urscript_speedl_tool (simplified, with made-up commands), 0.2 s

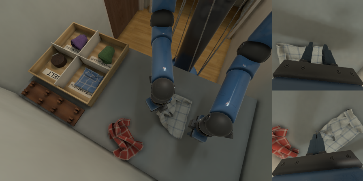R 69 635 169, 0 100 0, 90 0 45, 2. L 235 672 64, -2 100 1, -48 0 -88, 31. Base. Camera 731, -4 93 37, 100 4 0

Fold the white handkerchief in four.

right: speedl(in_tool([0.017, -0.013, 0.010, 0.02, 0.00, -0.73]), a=5)
right: rq_move(255)
left: speedl(in_tool([-0.039, 0.004, 0.020, 0.01, 0.07, -0.04]), a=5)
left: rq_move(170)
set_base([0.000, 0.000, 0.00])
